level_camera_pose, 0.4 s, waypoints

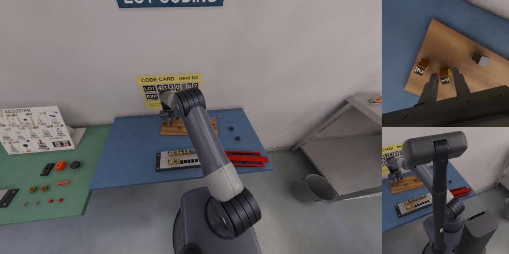R -144 673 603, 0 100 -1, 73 1 68, 30. Base. Head -6 50. Camera 713, 0 77 64, 100 0 0
R464668401500600499573501568030 B500500500 E500500

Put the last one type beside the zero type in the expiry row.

R464668401500600499573501568000
